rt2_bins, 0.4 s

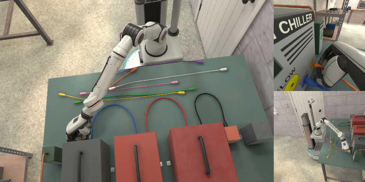R 717 -551 835, 53 0 -85, -1 -100 0, 2, tips 25 48 155, 26 79 156, 9 64 89, -14 61 79, -31 59 72. Base. Camera 963 -173 2021, -40 -1 -92, 13 99 -7

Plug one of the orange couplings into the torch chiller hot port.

0 130 128 131 128 128 128 255 128 131 128 128 126 127 128 128 128 128 128 128 128 128 128 128 128 128
